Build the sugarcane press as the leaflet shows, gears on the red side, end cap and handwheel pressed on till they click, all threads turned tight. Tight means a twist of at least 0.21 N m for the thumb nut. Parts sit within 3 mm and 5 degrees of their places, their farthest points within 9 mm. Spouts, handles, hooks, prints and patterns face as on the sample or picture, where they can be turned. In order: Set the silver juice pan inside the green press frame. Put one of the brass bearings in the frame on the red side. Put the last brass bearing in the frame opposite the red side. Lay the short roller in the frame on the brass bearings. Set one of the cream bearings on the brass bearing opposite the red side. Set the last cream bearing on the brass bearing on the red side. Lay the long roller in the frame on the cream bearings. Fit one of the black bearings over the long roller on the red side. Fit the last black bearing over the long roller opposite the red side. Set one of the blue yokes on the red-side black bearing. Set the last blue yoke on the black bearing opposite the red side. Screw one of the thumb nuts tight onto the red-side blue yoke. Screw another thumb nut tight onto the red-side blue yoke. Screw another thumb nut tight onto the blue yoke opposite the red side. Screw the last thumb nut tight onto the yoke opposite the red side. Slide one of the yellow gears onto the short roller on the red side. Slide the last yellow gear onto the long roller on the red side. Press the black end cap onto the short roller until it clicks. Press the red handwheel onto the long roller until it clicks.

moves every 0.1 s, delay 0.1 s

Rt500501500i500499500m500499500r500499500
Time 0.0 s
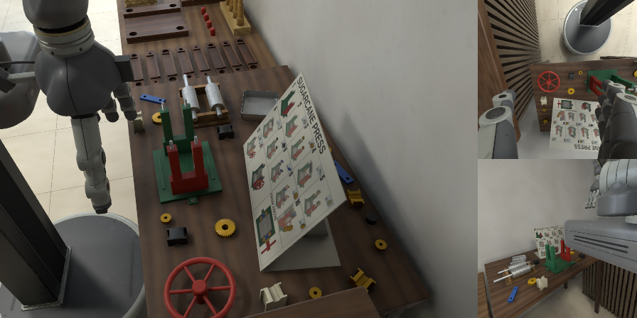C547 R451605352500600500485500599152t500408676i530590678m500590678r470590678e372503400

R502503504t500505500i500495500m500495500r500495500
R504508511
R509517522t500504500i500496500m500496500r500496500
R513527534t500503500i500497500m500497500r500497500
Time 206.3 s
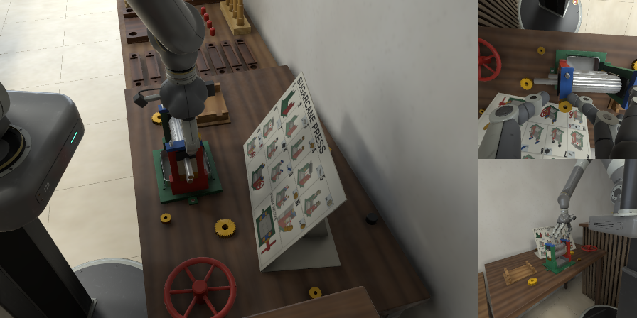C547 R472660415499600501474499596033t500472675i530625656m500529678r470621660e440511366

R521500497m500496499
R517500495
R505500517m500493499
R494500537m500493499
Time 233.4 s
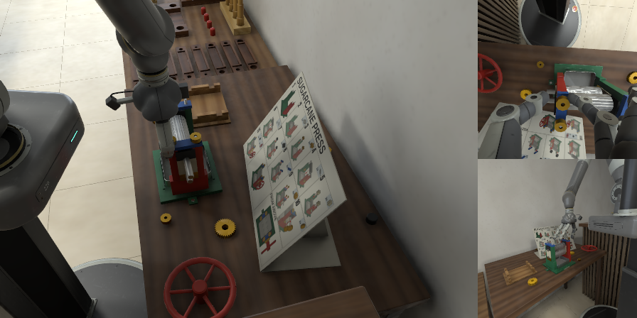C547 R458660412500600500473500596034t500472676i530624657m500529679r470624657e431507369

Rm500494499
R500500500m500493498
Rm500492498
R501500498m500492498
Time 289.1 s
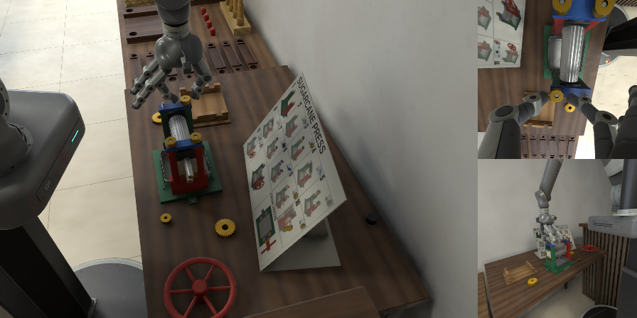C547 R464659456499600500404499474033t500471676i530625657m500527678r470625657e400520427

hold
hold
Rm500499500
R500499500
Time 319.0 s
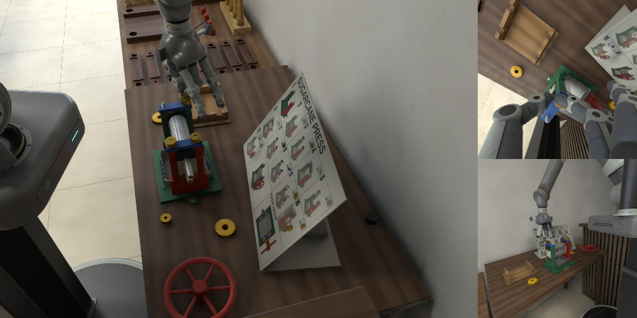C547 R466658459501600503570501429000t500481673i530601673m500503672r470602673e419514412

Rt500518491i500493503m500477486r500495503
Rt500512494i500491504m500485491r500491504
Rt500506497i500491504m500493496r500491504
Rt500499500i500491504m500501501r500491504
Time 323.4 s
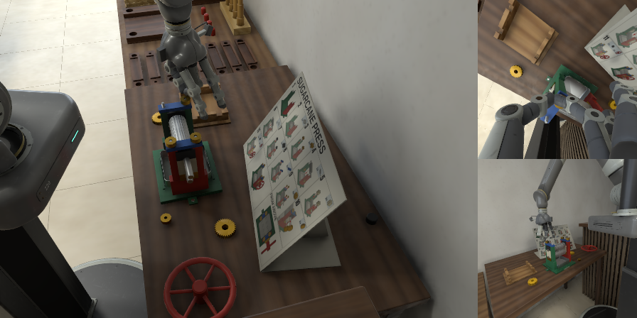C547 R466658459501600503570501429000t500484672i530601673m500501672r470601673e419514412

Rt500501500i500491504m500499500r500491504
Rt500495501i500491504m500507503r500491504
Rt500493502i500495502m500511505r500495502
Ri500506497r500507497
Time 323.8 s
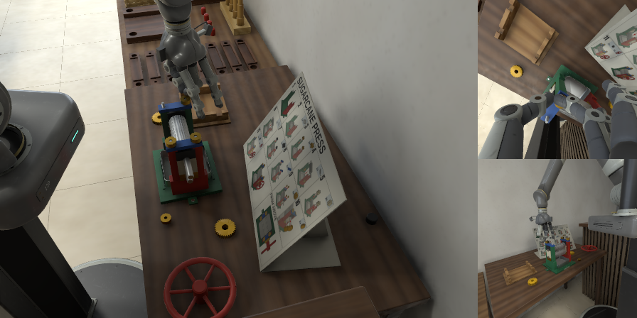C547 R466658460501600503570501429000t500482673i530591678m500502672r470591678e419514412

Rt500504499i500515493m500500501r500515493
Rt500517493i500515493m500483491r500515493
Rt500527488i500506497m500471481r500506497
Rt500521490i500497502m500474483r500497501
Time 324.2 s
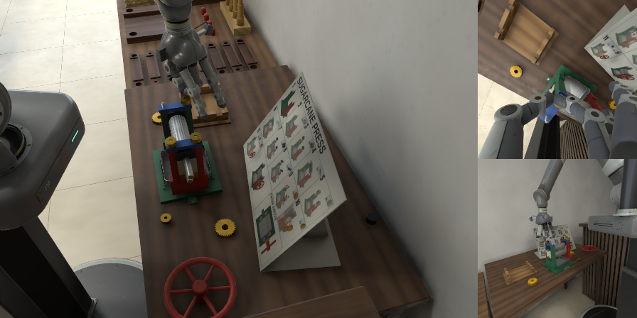C547 R466658459501600503570501429000t500483672i530603672m500501672r470602673e419514412

Rt500514493i500491504m500482489r500491504
Rt500507496i500491504m500489494r500491504
Rt500501499i500491504m500498499r500491504
Rt500496501i500491504m500506503r500491504
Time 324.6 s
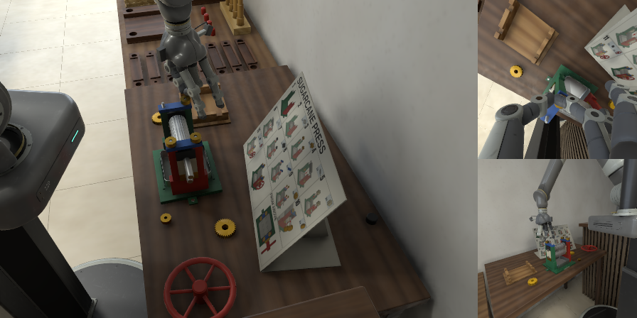C547 R466658459501600503570501429000t500484672i530595676m500502672r470594676e419514412

Rt500493502i500494502m500511505r500494502
Ri500506497m500511505r500506497
Rt500499500i500515493m500506503r500515493
Rt500513495i500516492m500488494r500517492
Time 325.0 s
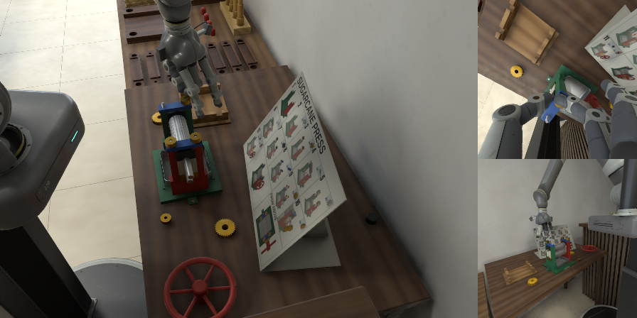C547 R466658460501600503570501429003t500478674i530592677m500504673r470592677e419514412

Rt500524489i500508496m500474483r500509496
Rt500524489i500499501m500471481r500499501
Rt500516493i500491504m500480488r500491504
Rt500510496m500487493r500491504
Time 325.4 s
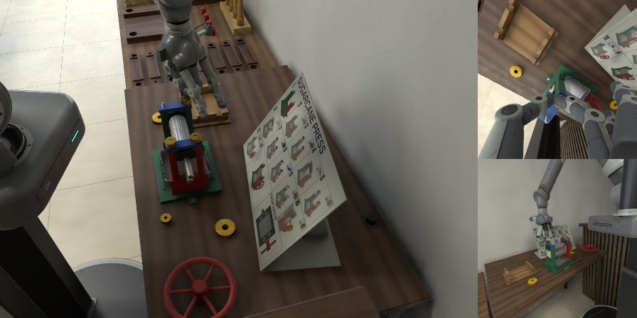C547 R466658459501600503570501429000t500484672i530602673m500501671r470602672e419514412

Rt500503498i500491504m500495498r500491504
Rt500497501i500491504m500504502r500491504
Rt500493502m500511505r500492503
Rt500493502i500503499m500511505r500502499
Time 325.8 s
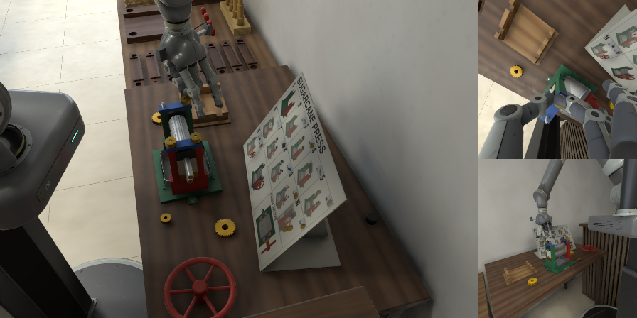C547 R466658460501600503570501429000t500482672i530591678m500502672r470591678e419514412

Rt500499501i500513494m500506503r500513495
Rt500512495i500516493m500488494r500516493
Rt500524489i500509496m500474483r500509496
Rt500524489i500499500m500471482r500499500
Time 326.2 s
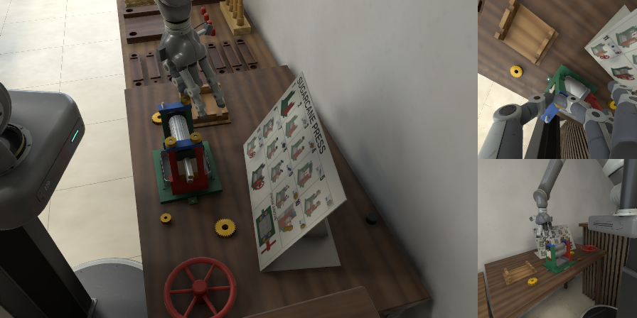C547 R466658459501600503570501429000t500482672i530602673m500501672r470602673e419514412

Rt500517493i500492504m500479488r500492504
Rt500510496i500491504m500487493r500491504
Rt500504498i500491504m500495497r500491504
Rt500498501i500491504m500503502r500491504
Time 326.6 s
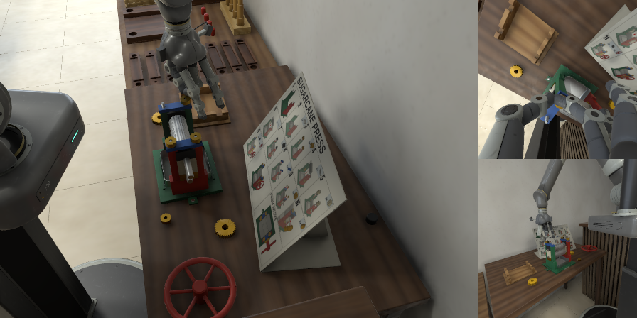C547 R466658459501600503570501429000t500484672i530595676m500501672r470595676e419514412

Rt500493502i500491503m500511505r500491503
Rt500493502i500502499m500511505r500502499
Rt500496501i500512495m500509504r500513494
Rt500510496i500518492m500491496r500518492
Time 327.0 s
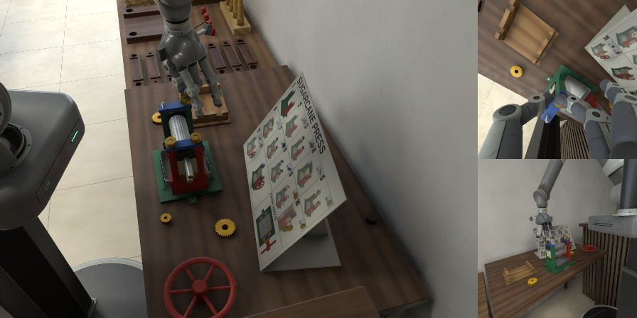C547 R466658460501600503570501429003t500478674i530590678m500504673r470589678e419514412

Rt500522490i500511495m500476486r500512495
Rt500526488i500502499m500470481r500501499
Rt500518492i500492504m500478486r500492504
Rt500511495m500486492
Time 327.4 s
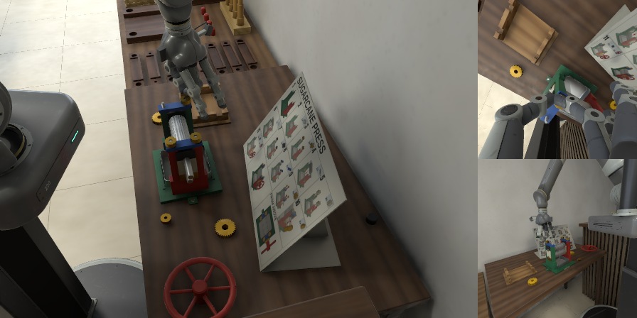C547 R466658459501600503570501429000t500484672i530602673m500501672r470602673e419514412

Rt500505498i500491504m500494497r500491504
Rt500499500i500491504m500502501r500491504
Rt500493502i500491504m500511505r500491504
Rt500493502i500500499m500511505r500501500
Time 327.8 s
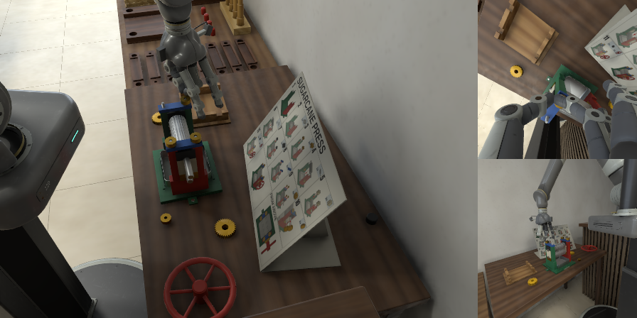C547 R466658460501600503570501429000t500482672i530591678m500502672r470591678e419514412

Rt500496501i500511495m500509504r500511495
Rt500510496i500516492m500491496r500516492
Rt500522491i500512495m500476486r500511494
Rt500525488i500502499m500470481r500502499
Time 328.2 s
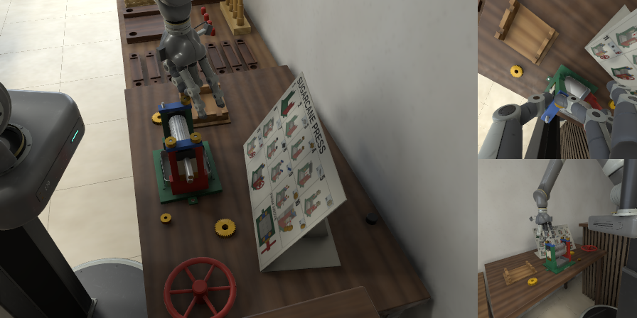C547 R466658459501600503570501429000t500482672i530601673m500502672r470601673e419514412

Rt500518492i500492504m500478486r500491504
Rt500511495m500486492r500491504
Rt500505498i500491504m500494497r500491504
Rt500499500i500491504m500502501r500491504
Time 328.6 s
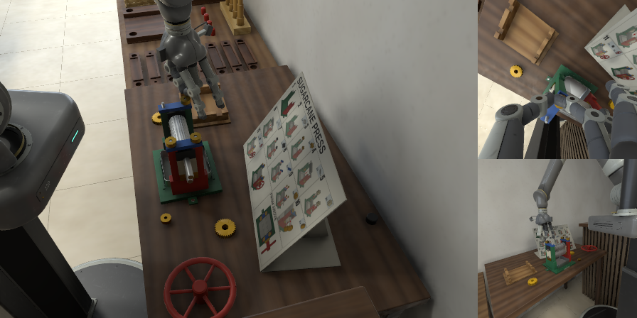C547 R466658459501600503570501429000t500484672i530596676m500501672r470595676e419514412

Rt500493502i500491504m500511505r500491503
Rt500493502i500501500m500511505r500501500
Rt500496501i500511495m500508504r500512495
Rt500510496i500516492m500491496r500517492
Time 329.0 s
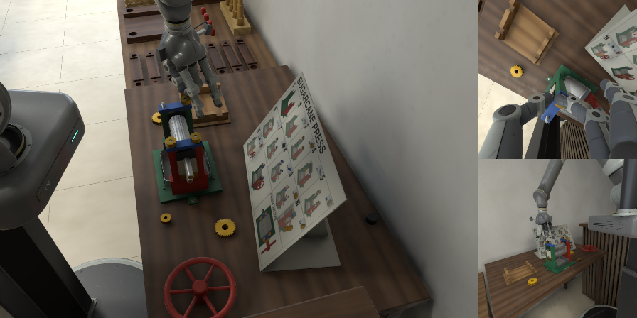C547 R466658460501600503570501429003t500478674i530590679m500504673r470590678e419514412

Rt500522491i500511494m500476486r500511494
Rt500525488i500502499m500471481r500502499
Rt500519491i500493503m500476485r500493504
Rt500512494i500491504m500484490r500491504
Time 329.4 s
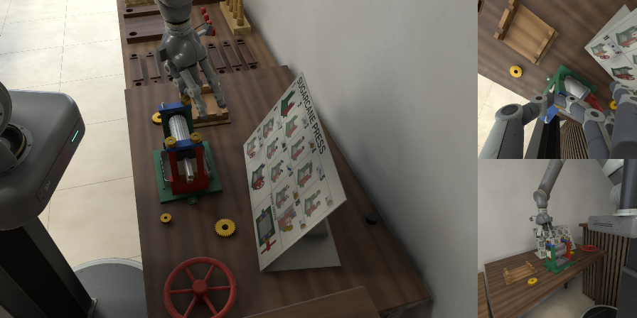C547 R466658459501600503570501429000t500484672i530602673m500501672r470602673e419514412

Rt500506497i500491504m500491495r500491504
Rt500500499i500491504m500499500r500491504
Rt500494502i500491503m500508504r500491503
Rt500493502i500498501m500512505r500498501
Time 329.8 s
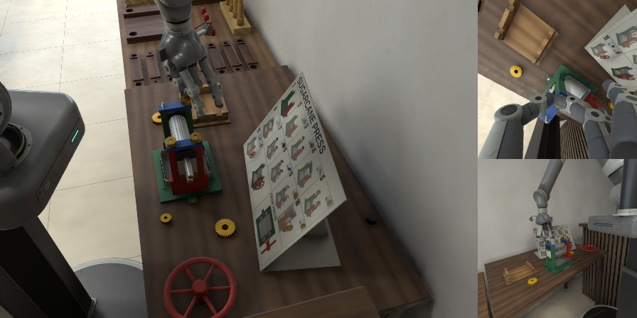C547 R466658459501600503570501429000t500482672i530590678m500502672r470591678e419514412

Ri500509496r500509496
Rt500502500i500517493m500502502r500517493
Rt500515495i500516493m500485493r500516493
Rt500526489i500507496m500471483r500507497
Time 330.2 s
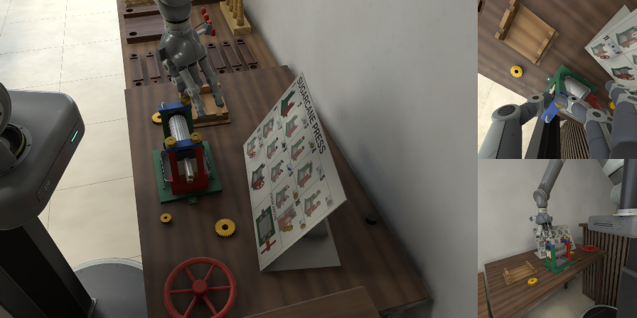C547 R466658460501600503570501429002t500479673i530600674m500504673r470600674e419514412

Rt500523489i500498501m500472482r500498501
Rt500515493i500491504m500481489r500492504
Rt500509496i500491504m500489494r500491504
Rt500503499i500491504m500497499r500491504
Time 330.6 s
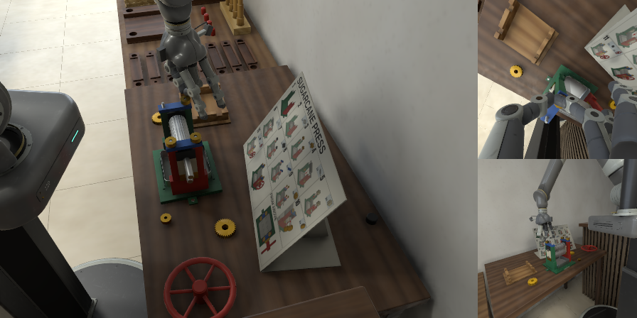C547 R466658459501600503570501429000t500484672i530599674m500501672r470599674e419514412

Rt500497501i500491504m500505503r500491504
Rt500493502i500492503m500511505r500493503
Ri500504498m500511505r500504498
Rt500498500i500513494m500507503r500513494
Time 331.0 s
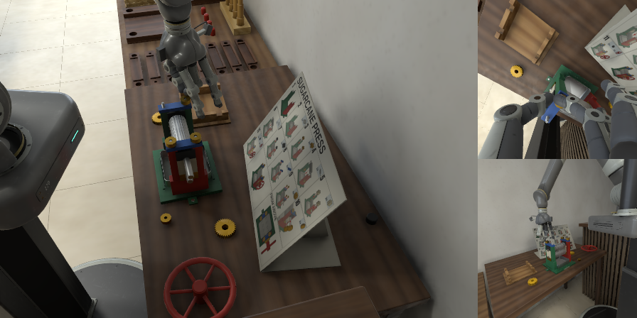C547 R466658460501600503570501429000t500480674i530589679m500502673r470590679e419514412

Rt500512495i500517492m500491495r500516492
Rt500523489i500509496m500476485r500509495
Rt500525489i500500501m500472482r500499500
Rt500517492i500491504m500479487r500491504
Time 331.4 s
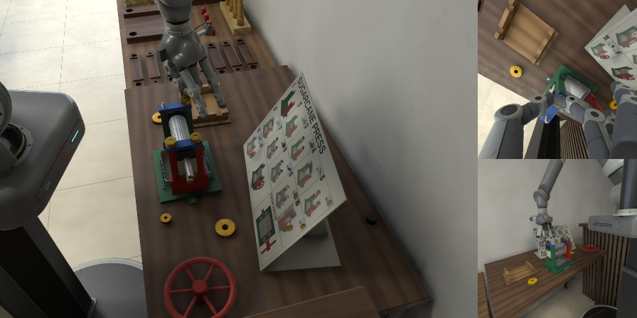C547 R466658459501600503570501428000t500484672i530604672m500501671r470604672e419514412

Rt500510496i500491504m500487493
Rt500504498i500491504m500495498r500491504
Rt500498500i500491504m500503502r500491504
Rt500493502i500491504m500511505r500491504
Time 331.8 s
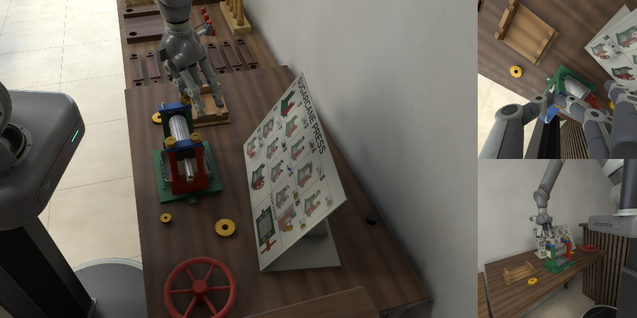C547 R466658459501600503570501429000t500483672i530594677m500501672r470594676e419514412

Ri500502499m500511505r500501500
Ri500512495r500511495
Rt500509497i500517492m500493497r500517492
Rt500521491i500511494m500478487r500512494
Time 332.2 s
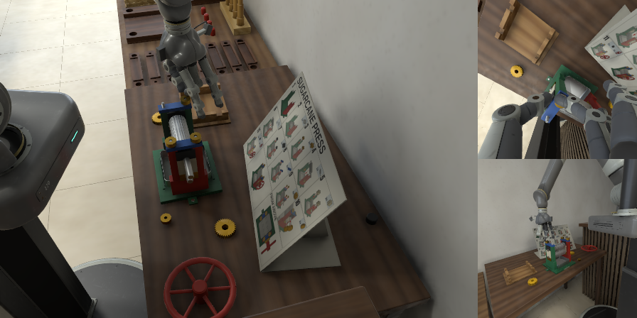C547 R466658460501600503570501429003t500478674i530596676m500504673r470596676e419514412

Rt500526488i500502499m500471481r500502499
Rt500519492i500493503m500478486r500491504
Rt500512495i500491504m500485492r500491504
Rt500505498i500491504m500493497r500491504
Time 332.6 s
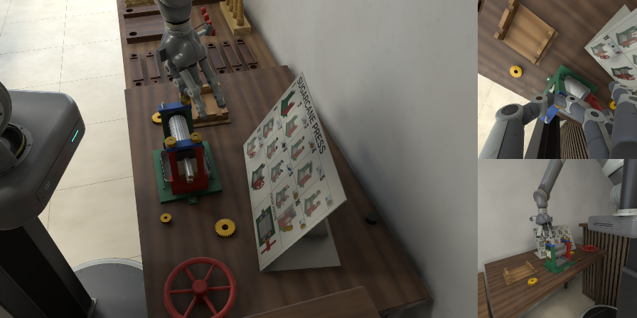C547 R466658459501600503570501429000t500484672i530599674m500501672r470598674e419514412

Rt500499500i500491504m500501501r500491504
Rt500496501i500492503m500507503r500492503
R500498500t500493501i500503499m500512504r500503499
R501495499500501500500t500488502i500517492m500523506r500521490
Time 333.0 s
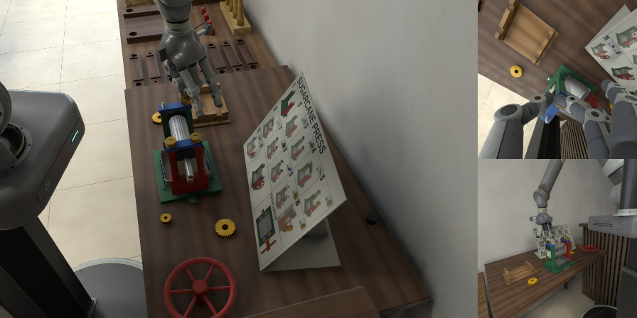C547 R466658460501600503570501429000t500481673i530589678m500503673r470589678e419514412

R500493496500508500500t500486502i500526486m500526505r500531483
R498493494499517501500t500489502i500519489m500520503r500519489
R497496494499521501500t500494501i500516489m500510501r500515489
R498499494499522501500t500498501i500513490m500503500r500510492
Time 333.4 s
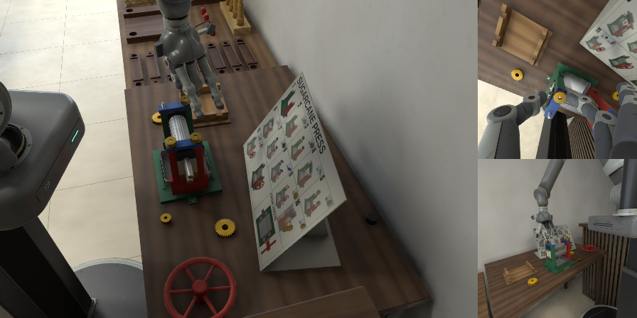C547 R465655458501600502557501418037t500468675i530613666m500529678r470615665e417513411

R498500493499522501500t500500501i500510492
R498500493499521501500t500501500m500499500
R498501496499513500500t500502500
R499503499m500499500
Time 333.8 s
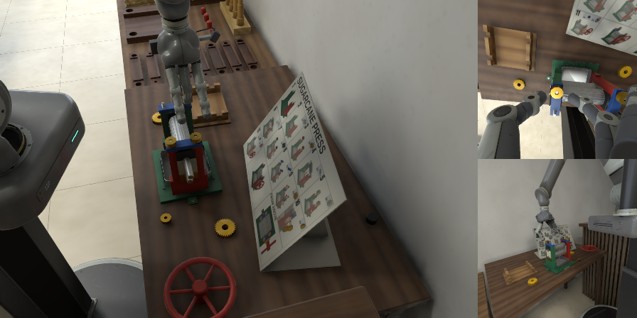C547 R464655455500600500528500404039t500468676i530624657m500530678r470623658e415513411

R500503500m500499500
Rt500501500m500499500
R501500500500500500500m500499500
Rt500501500m500499500
Rt500501500m500499500
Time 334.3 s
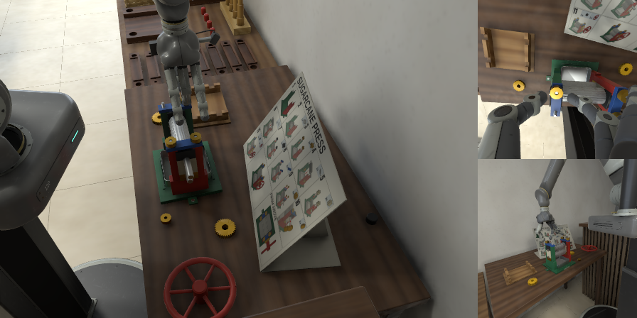C547 R464656455500600500527500404037t500469676i530624657m500529678r470623658e414513412

hold
R500502499
R500505500500501500500
R501508501
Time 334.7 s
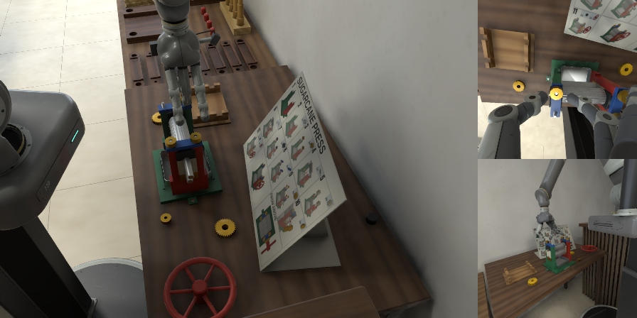C547 R464657455500600500527500404035t500470676i530624657m500528678r470623658e415513413

R501508501
R500507500
hold
hold
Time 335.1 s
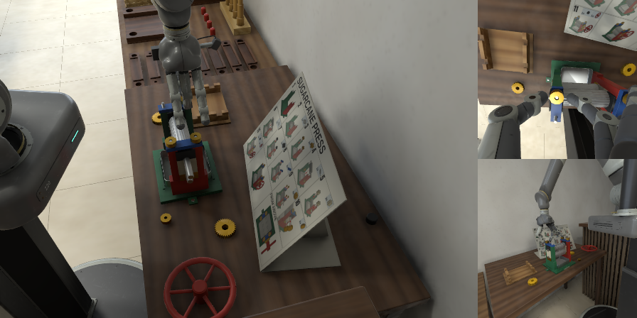C547 R465660455500600500526500403035t500470676i530624657m500528678r470623658e416515415

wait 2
R500500500t500503500m500497500
Rt500505500m500495500
Rm500495500
Rt500504500m500495500
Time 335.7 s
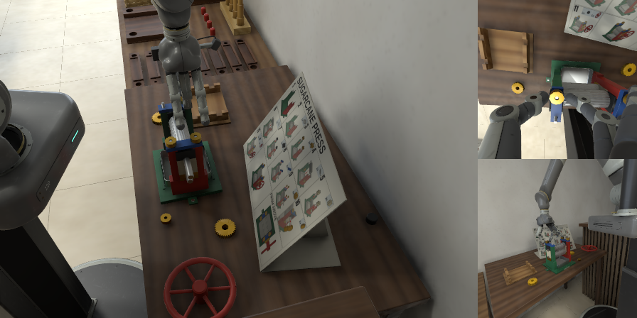C547 R465660455500600500526500403031t500472676i530624657m500526678r470623658e416515415

Rt500499500m500495500
Rt500499500m500495500
Rt500510497i500497502m500485494r500499500
Rt500522492i500494505m500470486r500496503
R500500501500503500500t500530487i500493506m500459477r500493506
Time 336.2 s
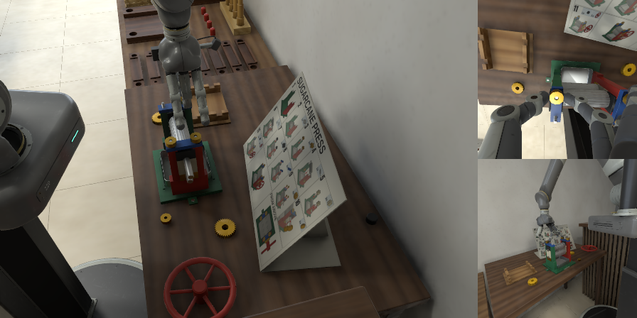C547 R465660455500600500526500403024t500474676i530624658m500521678r470623659e416515415

R499499501500521500500i500492506m500460478r500493505
R499499500500537500500t500529487i500492506m500459477r500495504
R500499500500528500500i500492506r500495503
R503499500500511499500i500492505r500493504
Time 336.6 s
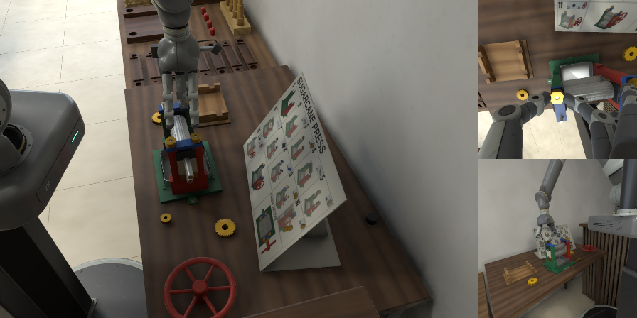C547 R464660455500600500498500400020t500476675i530614665m500519677r470613667e414516417

Ri500492505r500495503
Ri500492505r500493504
Rt500521492i500495503m500468485
Rt500507498i500501499m500488496r500499500
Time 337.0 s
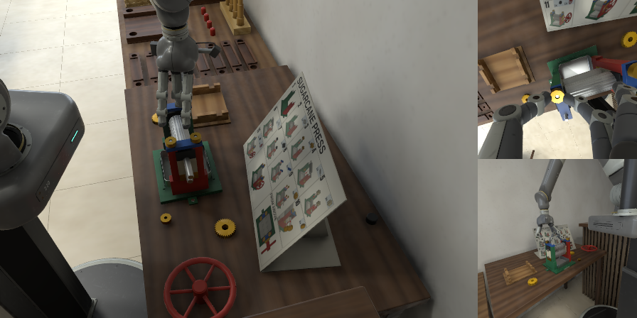C547 R464660456500600499488499401019t500477675i530605671m500520677r470606671e413516418

Rt500499500i500505497m500501500r500504498
Rt500498500i500505497m500502500
Rt500497500m500503500
Rt500497500m500502500
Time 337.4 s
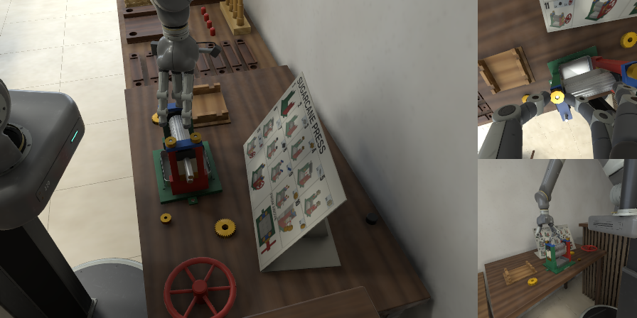C547 R464660456500600500488500401024t500475676i530607670m500522678r470607670e413516418

Rm500502500
R499500500i500502499m500503500r500502499
Ri500509494r500509493
Rt500499500i500512491r500509493
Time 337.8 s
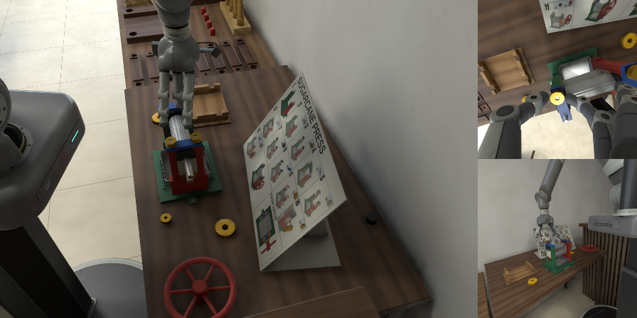C547 R465660456500600500488500401030t500472676i530609669m500525678r470609669e413516417

Ri500512491m500501500
Rt500499500i500509493m500501500r500507495
hold
Ri500502498r500507494
